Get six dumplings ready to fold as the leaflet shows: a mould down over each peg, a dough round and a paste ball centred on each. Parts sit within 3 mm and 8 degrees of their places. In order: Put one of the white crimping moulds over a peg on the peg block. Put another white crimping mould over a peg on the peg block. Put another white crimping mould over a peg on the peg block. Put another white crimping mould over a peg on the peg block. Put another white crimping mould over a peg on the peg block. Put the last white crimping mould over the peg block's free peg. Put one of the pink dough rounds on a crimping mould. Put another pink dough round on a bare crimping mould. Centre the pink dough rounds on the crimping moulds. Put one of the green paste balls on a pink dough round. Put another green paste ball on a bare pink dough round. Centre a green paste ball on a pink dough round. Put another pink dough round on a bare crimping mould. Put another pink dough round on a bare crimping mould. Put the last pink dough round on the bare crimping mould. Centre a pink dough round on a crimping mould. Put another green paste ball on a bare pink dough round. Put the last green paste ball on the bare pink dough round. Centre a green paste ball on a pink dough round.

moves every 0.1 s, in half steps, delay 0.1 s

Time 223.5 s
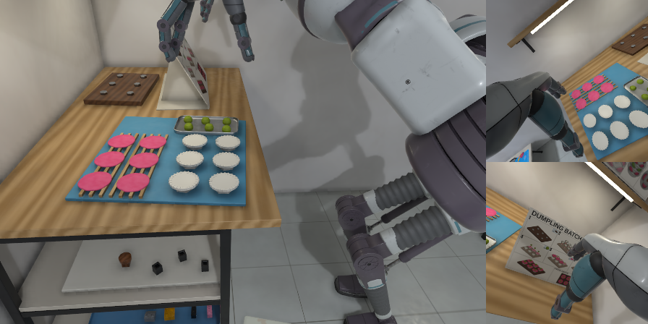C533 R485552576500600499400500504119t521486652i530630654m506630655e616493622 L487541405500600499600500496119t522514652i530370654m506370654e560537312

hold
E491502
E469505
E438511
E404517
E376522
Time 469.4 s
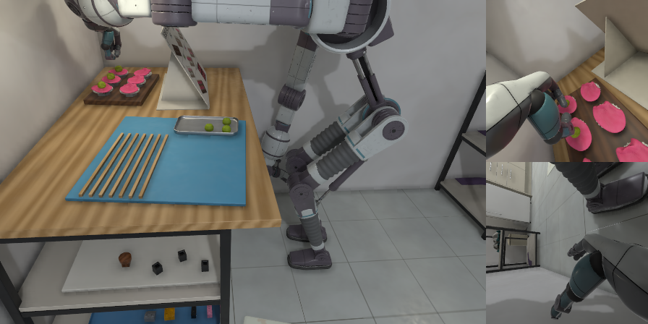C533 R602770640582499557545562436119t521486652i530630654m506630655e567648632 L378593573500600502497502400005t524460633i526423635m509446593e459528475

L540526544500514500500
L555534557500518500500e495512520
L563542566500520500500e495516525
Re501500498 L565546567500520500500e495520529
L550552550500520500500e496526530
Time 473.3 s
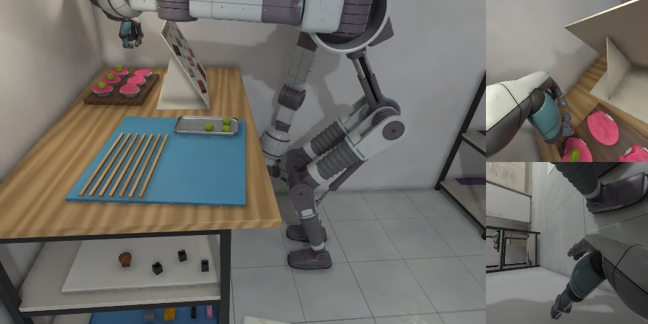C533 R602770640582499557545562436119t521486652i530630654m506630655e567648632 L388590603501600502469502405005t524460633i526423636m509446593e456529503

Lt500535520i500462518m498473550
Lt497545513i504456510m500433553
Lt499532504i506471501m502437533
Lt498519498i507489499m503459509
Lt499508498i505497499m501480500
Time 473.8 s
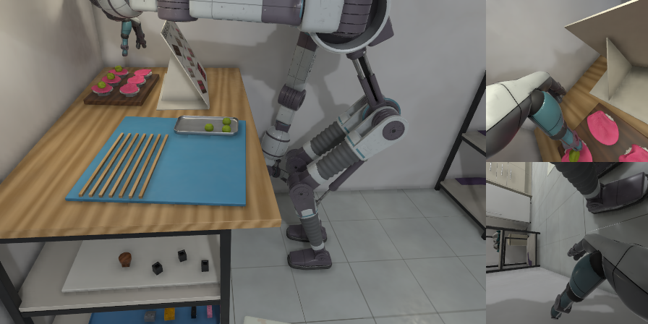C533 R602770640582499557545562436119t521486652i530630654m506630655e567648632 L388590603501600502469502405109t522508653i530373655m508383655e456529503

hold
Lm500494500
hold
L500500496t500499500i500505501m500502500
L502500480t500495501i500509501m500506500
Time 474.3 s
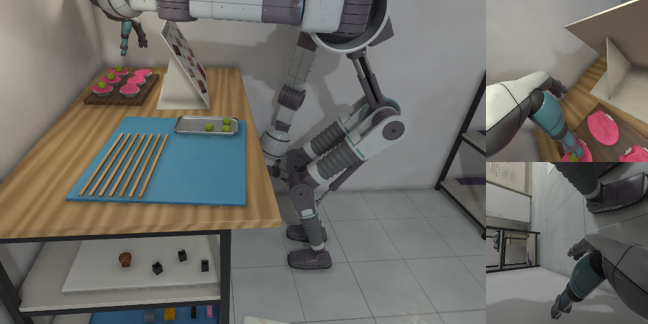C533 R602770640582499557545562436119t521486652i530630654m506630655e567648632 L388590603501600502469502405119t521514652i534370653m509370655e456529503

L502500460500502500500t500492501i500511501m500509500
L504500433500506500500t500490501i500510500m500510500e502492441
Re502500501 L508500414499510497500t500490500i500510500m500510500e503494430
L508498398499516497500t500490500i500510500m500510500e505500427
L510500390500522496500t500490500i500510500m500511500e506508430
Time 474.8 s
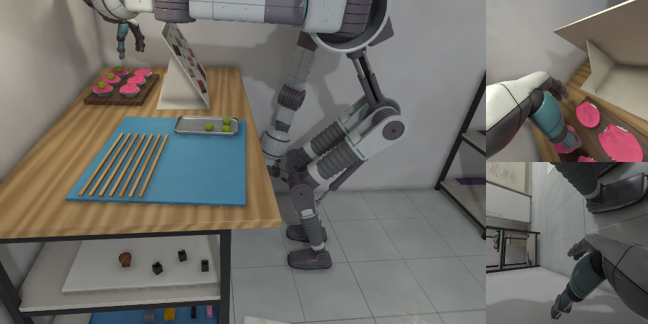C533 R602770640582499557545562436119t521486652i530630654m506630655e567648632 L390590588501600502464502407094t521500653i533388655m509384655e457528491

Re498498499 L512498387500524496500t500490500i500510500m500511500e509502432
L513500385499524495500t500489500i500511500m500511500e511504437
L516500384498524496500t500489500i500511500m500511500e514500436
L519504386498524496500t500489500i500511500m500511500e516500436
L524502389499524495500t500490500i500511500m500511500e518500437
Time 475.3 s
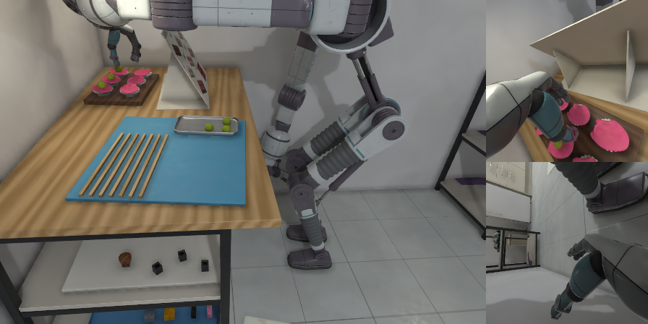C533 R602770640582499557545562436119t521486652i530630654m506630655e567648632 L394590558503600501445503416060t521484653i533405655m509401655e460529471

L529504390499524495500t500491500i500505500m500510500e518506437
L535506391498524496500t500491500i500505500m500505500e524504431
L541506392498524496500t500492500i500504500m500505500e526500430
L548506396499524495500t500500499i500502500m500502500e527498433
L555508400499524495500t500497499i500504499m500505499e530500432
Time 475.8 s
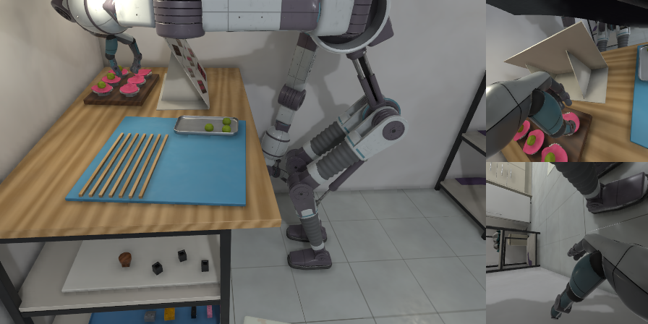C533 R602770640582499557545562436119t521486652i530630654m506630655e567648633 L403591529506600500429504430035t521470653i533415655m509414655e466530452

L561508406498524496500t500499500i500501500m500502500e536500429
L568508410498524496500t500500501e538502430
L577510418499524495500t500497500i500502500m500502500e543502430
L585514424499524495500t500499500i500499500m501500500e548506428
L590514432499524495500t500498500i500499500e547502435
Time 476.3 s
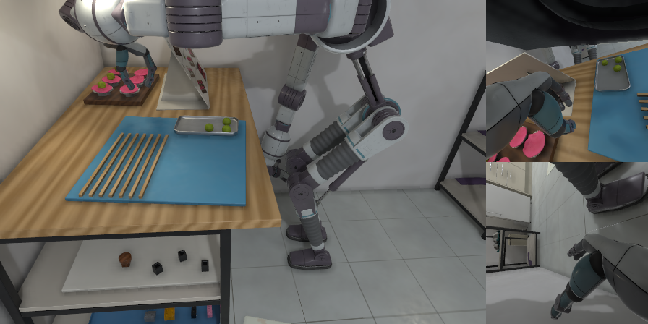C533 R602770640582499557545562436119t521486652i530630654m506630655e567648633 L420594507508600498416506445032t521470653i533417655m509417654e477530432

L597516440497524494500m500499500e549502438
L600514451499524495500e549504443
L603516458499524495500e550506446
L607518462499524495500e551508448
L608518465499524495500e551506451
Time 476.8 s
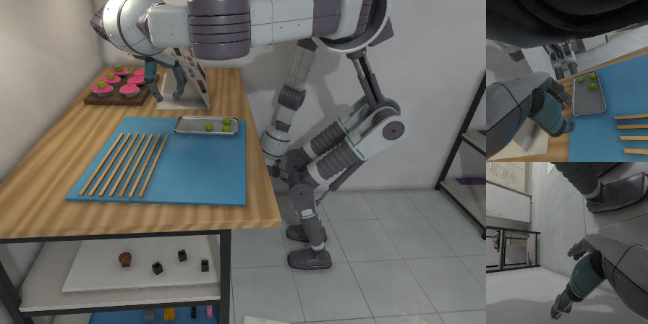C533 R602770640582499557545562436119t521486652i530630654m506630655e567648632 L449598492510599495406508467031t522468653i533416655m509416654e491531415

L606518464499524495500e552506454
L606518464499522495500e554508455
L606518464499522495500e554508457
Re502500504 L604518468499524495500e549508463
L587518474499520495500e539508472
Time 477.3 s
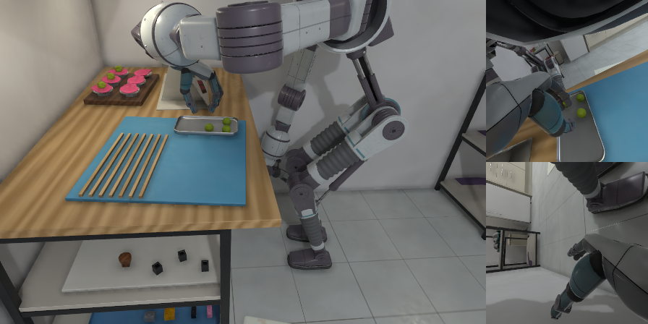C533 R602770640582499557545562436119t521486652i530630654m506630655e567648632 L477603483511599492401510487031t522468653i533416655m509416654e506533402

Re503500506 L566518478499514495500e533508480
L537514487499508497500
L517512494
L508508498
L503504499
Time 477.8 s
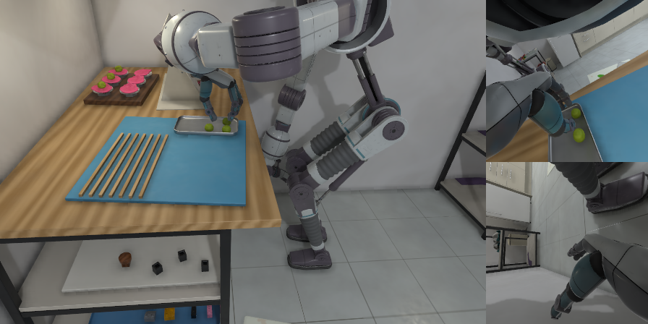C533 R602770640582499557545562436119t521486652i530630654m506630655e567648632 L490606479512599491401511496031t522468653i533416655m509416654e514534397

L500500500
hold
L501502498
L506512490500494500500
L513522482500488500500
L512528484500490500500
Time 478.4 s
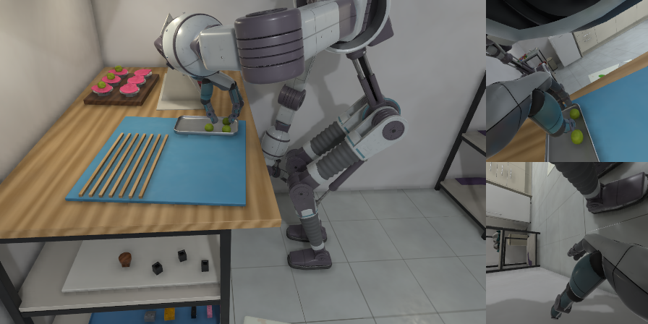C533 R602770640582499557545562436119t521486652i530630654m506630655e567648632 L491608477512599491401512493031t522468653i533416655m509416654e515535397

L508530491t500499500i500502500m500501500
L504524498t500497500i500501500
L500514500t500499500m500501500
L500506500t500498500i500501500m500501500
Lt499501500
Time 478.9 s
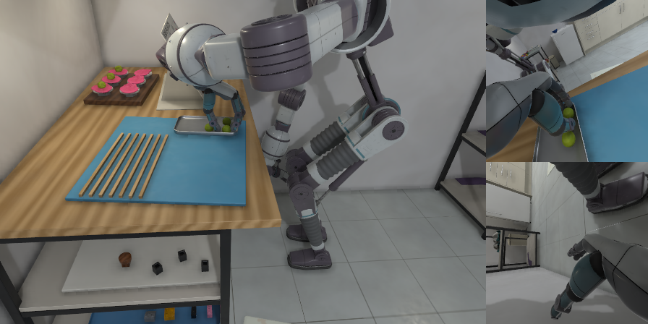C533 R602770640582499557545562436119t521486652i530630654m506630655e567648633 L492614476513599491401512490028t522465653i533417655m509417654e518537395

hold
Lt499500500i500501500m500501500
Lt500496500i500505500m500505500
hold
Lt500496500i500505500m500505500
Lt500496500
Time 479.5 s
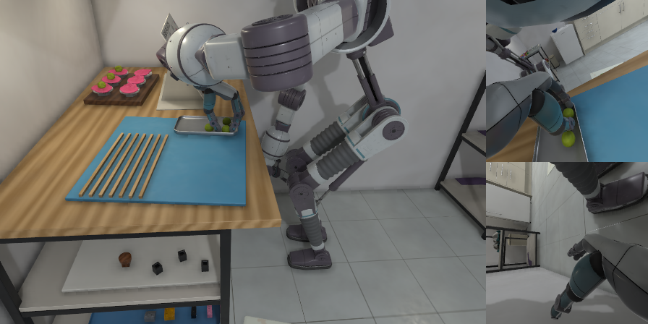C533 R602770640582499557545562436119t521486652i530630654m506630655e567648632 L492614476512599491401511490021t522463653i533422655m509422654e518537395

Lt500498500
L500500500t500497499i500502499
L500494500m500502499
L500486500
L502476501
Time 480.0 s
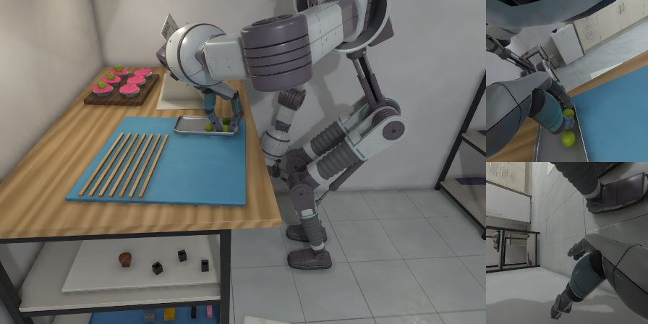C533 R602770640582499557545562436119t521486652i530630654m506630655e567648633 L492614476513599491401512490016t522461653i534425654m509424654e518537395

L502472501i500501500
L500480500
hold
hold
hold
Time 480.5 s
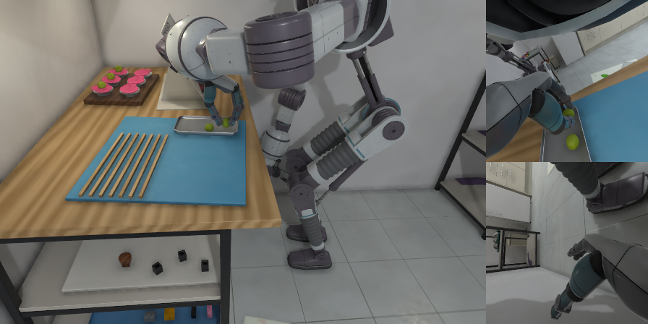C533 R602770640582499557545562436119t521486652i530630654m506630655e567648632 L493609476512599491401512490015t522460653i534425654m509425654e519536394

L492486502500496500500e497488501
L478472506500490500500
L451472513500484500500
L425482522502482501500
L406490527501480503500e449494533
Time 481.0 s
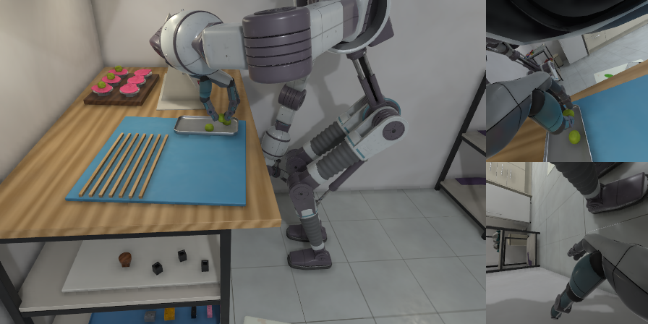C533 R602770640582500557544562436119t521486652i530630654m506630655e567648633 L488604477513599492402512484015t522460652i534425654m509425654e517534395

L397494531501480503500e444494537
L393494530501480503500e442492541
L393496530501480503500e443496543
L392494532500480504500e444498546
L393496533500480504500e443498550
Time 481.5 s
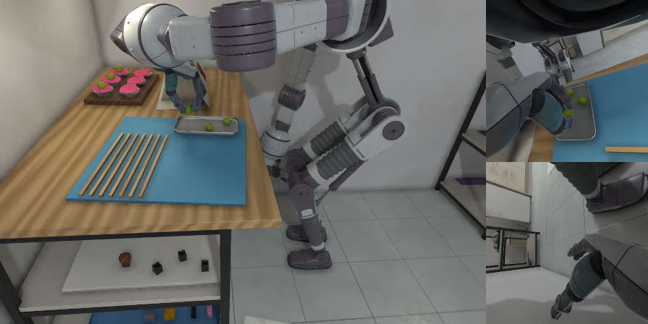C533 R602770640583499556544562436119t521486652i530630654m506630655e567648633 L463603484514599495406511468015t522460652i534425654m509425654e502533406

L394496536500480504500e444500553
L396494540500480504500e445502556
L401496547500480504500e445502560
L405496556500480504500e443500567
L411496566501480505500e447500569
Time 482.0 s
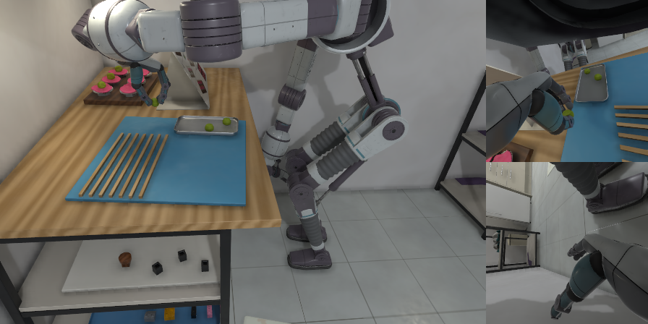C533 R602770640582500557544562436119t521486652i530630654m506630655e567648633 L432601494513599497415509449015t522460652i534425654m509425654e486533421

L416496574501480505500e450502571
L425496582500480504500e455504571
L435498589501480503500e454502575
L446500598501480503500e461504572
L456498604500480504500e469502565
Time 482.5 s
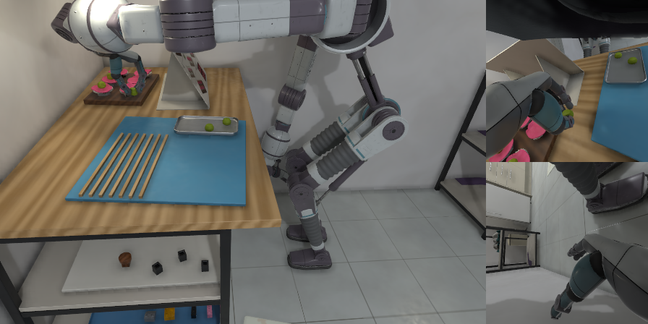C533 R602770640583500556544562436119t521486652i530630654m506630655e567648633 L412600512512599499424508435014t522460652i534426654m509425654e472534441

L469502607500480504500e471504562
L475498608501480505500e477500556
L483500610501478505500e480502551
L491500612502480504500e482500552
L494502614501484503500e483502557
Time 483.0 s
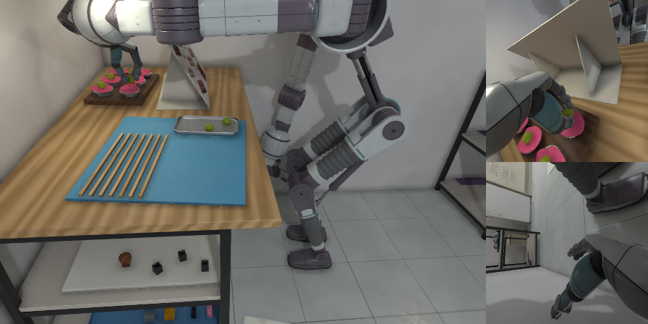C533 R602770640583499556544562436119t521486652i530630654m506630655e567648632 L402600540510600501437507422014t522460652i534426654m509425654e464534458

L492500613501488503500e484502564
L494500614501492503500e482504575
L495500613e484504583
Re502500501 L495502608502500501500e485504591
L495506601e491506587
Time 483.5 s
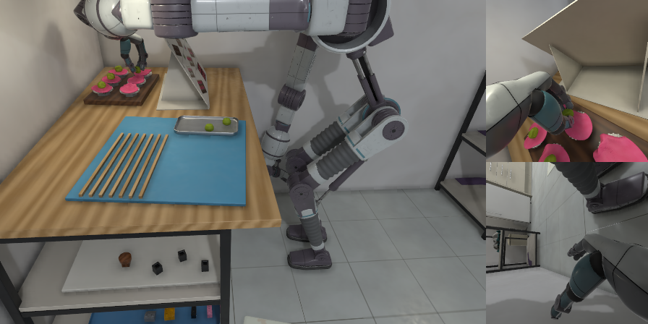C533 R602770640583499556544562436119t521486652i530630654m506630655e567648632 L399600573508600502447506415014t522460652i534426654m509425654e458535478

L495510580e496508571
L498516556e498510552
L498516527
L500512507
hold
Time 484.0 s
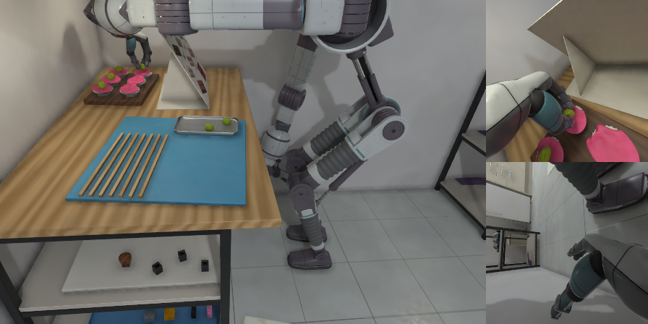C533 R602770640582500557544562436119t521486652i530630654m506630655e567648633 L398603591508600502447506416014t522460652i534426654m509425654e456537496

hold
L500502500
hold
hold
hold
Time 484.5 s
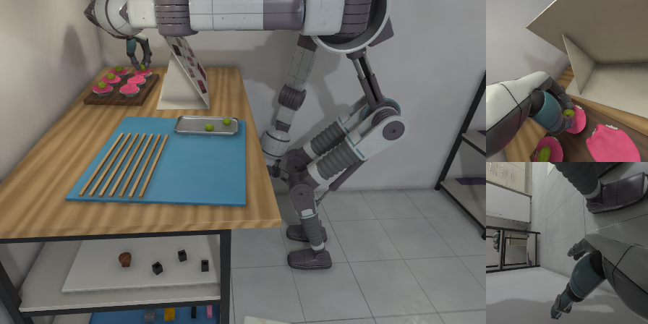C533 R602770640582499557545562436119t521486652i530630654m506630655e567648633 L398604591508600502447506416014t522460652i534426654m509425654e456538496

L503506502
L504512505
L502514504
L499508502
L500504500t500501500i500498500m500498500
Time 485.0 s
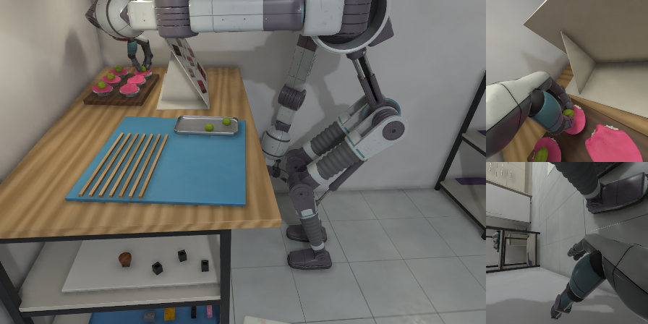C533 R602770640582499557545562436119t521486652i530630654m506630655e567648633 L398606592508600502447506416014t522460652i534426654m509425654e456539496

Lt500505501i500494501m500494501
Lt500507501i500491501m500492501
Li500493500m500493500
hold
Lm500499500
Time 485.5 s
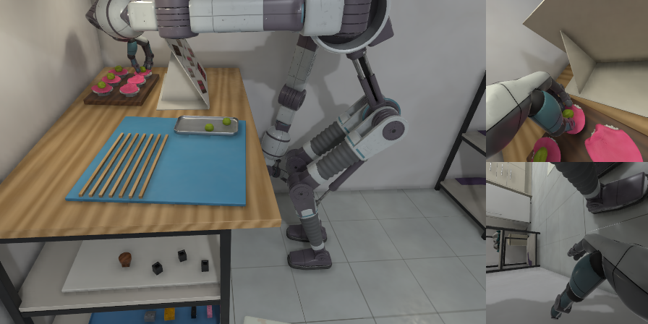C533 R602770640582499557545562436119t521486652i530630654m506630655e567648633 L398606592508600502447506416028t522466653i534417655m509417654e456539496

Lt500501500
L500498500
L500488500
L499476497
L500462484
L499454465e503470463
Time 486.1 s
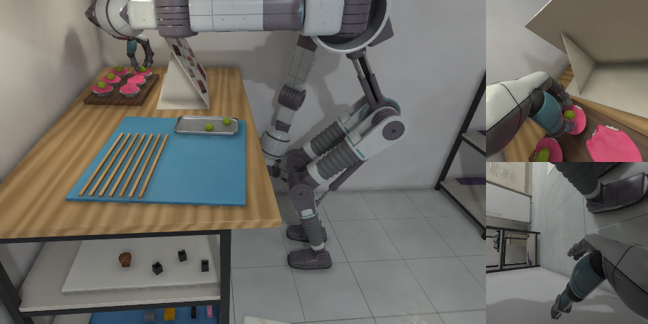C533 R602770640582499557545562436119t521486652i530630654m506630655e567648633 L398604591508600502447506416031t522467653i534416654m509416654e456538495

L497462434e504472440
L494476406e508482422
L493492392e513496413
L493498392e515496418
L495500393e517498422
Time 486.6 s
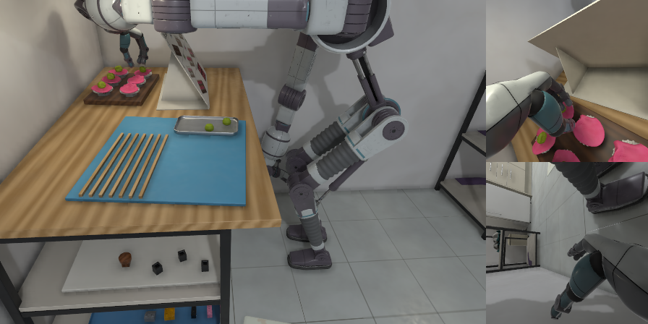C533 R602770640582499557545562436119t521486652i530630654m506630655e567648632 L398596573507600502447506415031t522467653i534416654m509416654e458533478

L495500393e520498426
L495500393e519500430
L497500392e524500431
L503502391500504500500e526498430
L511500393499510502500e526498434
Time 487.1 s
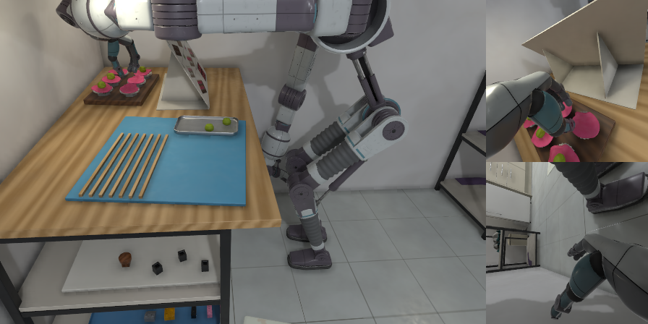C533 R602770640582499557545562436119t521486652i530630654m506630655e567648633 L397596547507600503447506415031t522467653i534416654m509416654e464533458

L521504395499514502500e529502434
L532504401499518502500e531498435
L542506402497518501500e533496434
L553506408497518501500e541498429
L565506415499520502500e548500424
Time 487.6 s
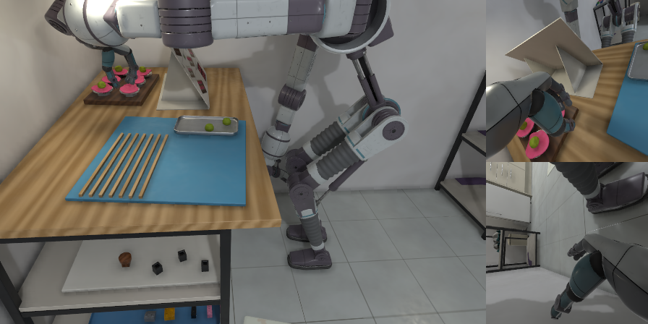C533 R602770640582499557545562436119t521486652i530630654m506630655e567648633 L404597516505600502436505423031t522467653i534416654m509416654e472532439

L575508426500520500500e552498426
L584508435500520500500e555498428
L590508443499520502500e555498432
L595512451499520502500e558500434
L597512459498518499500e561500438
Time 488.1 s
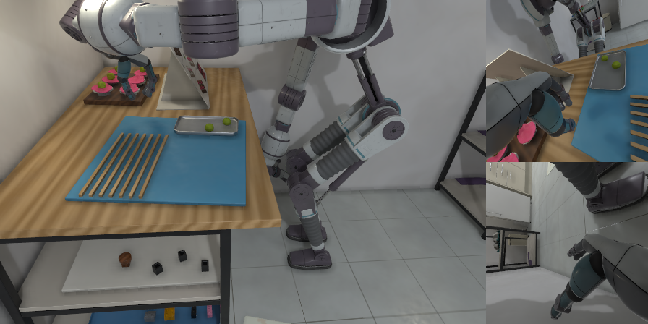C533 R602770640582499557545562436119t521486652i530630654m506630655e567648632 L424599497503600501424503436031t522467653i534416654m509416654e487532419

L602512464498518499500e561502443
L602512467500520500500e560502447
L604512468500520500500e561504450
L603510469500518500500e561504454
L601510468500518500500e565504455
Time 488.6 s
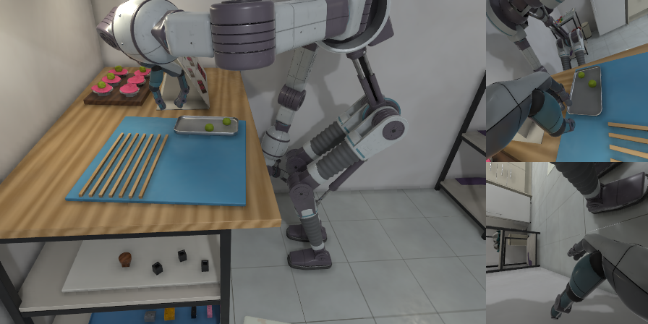C533 R602770640582499557545562436119t521486652i530630654m506630655e567648632 L451602487501600500413501450031t522467653i534416654m509416654e505532403

L597510468500518500500e562502460
L583512472500516500500e552504470
L565512480498512499500e542502476
L541512489e523504488
L519510495499502497500
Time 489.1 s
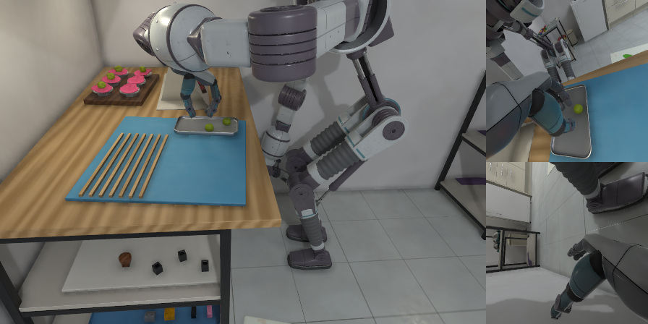C533 R602770640582500557545562436119t521486652i530630654m506630655e567648633 L475605479499600500407499463031t522467653i534416654m509416654e521533393

L505506499
hold
hold
hold
L507516495
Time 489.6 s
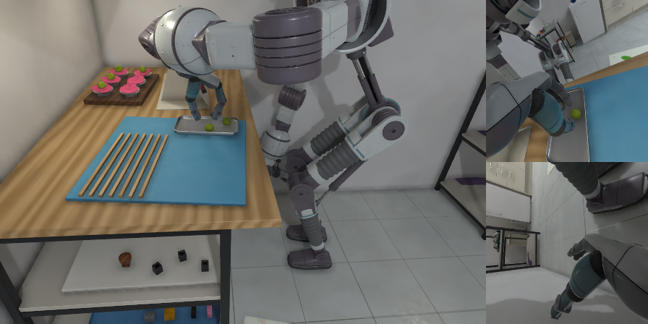C533 R602770640582499557545562436119t521486652i530630654m506630655e567648633 L477606479500600500407500464031t522467653i534416654m509416654e522533393

L515532490
L512538491
L505534496t500499500i500501500m500501500
L500524500t500497500
L500516500
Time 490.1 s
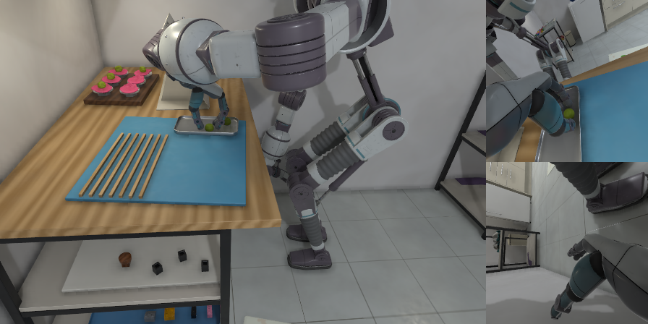C533 R602770640582500557544562436119t521486652i530630654m506630655e567648633 L479613477500600500407500464030t522467653i534416654m509417654e524536392

Lt500499500
Lt500501500i500501500
L500504500
Lt500497500i500502500m500503500
Lt500495500i500504500m500505500
Li500504500m500505500
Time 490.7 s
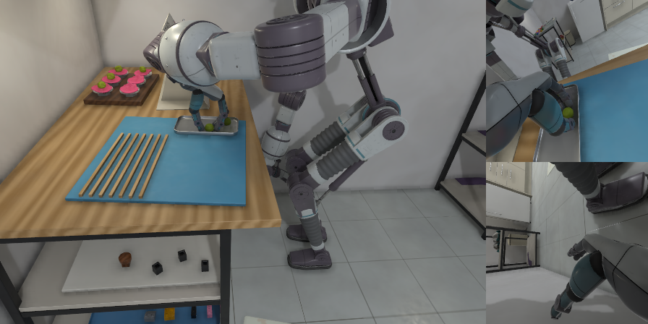C533 R602770640582500557545562436119t521486652i530630654m506630655e567648633 L479615477500600500407500464027t522466653i534418654m509418654e523536392

Lt500499500i500499500m500501500
Lt500496499i500501500m500501500
hold
L500498500501496498500
L500486500501488498500
